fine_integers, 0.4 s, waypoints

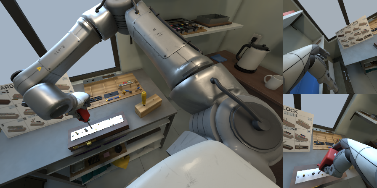R 526 -20 235, 13 14 -98, 68 -73 -2, 35, tips 14 23 134, 26 74 135, 8 75 135, -12 46 60. L 404 514 466, 0 0 -100, -100 0 0, 104, tips 9 10 133, 25 -112 135, 7 -113 135, -11 -113 131. Base. Head -39 46. Camera 116 -48 662, 54 -44 -72, -63 -78 0
52596,-1993,23481,-28372,-11141,-2563,3521,1412,2322,13362,2594,7421,13544,797,7505,13520,-1156,4643,5996,40428,51394,46626,22197,-22199,4,10370,877,992,13309,2490,-11245,13485,651,-11258,13531,-1137,-11328,13128,0,0,0,-6784,7996

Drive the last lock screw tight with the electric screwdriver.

52602,-2009,23039,-28393,-11137,-2510,2041,2012,7023,11460,2324,4947,12658,554,5191,12507,-1157,4599,6047,40476,51376,46609,22201,-22203,-7,10370,877,992,13309,2490,-11245,13485,651,-11258,13531,-1137,-11328,13128,4,-6,0,-6776,7995
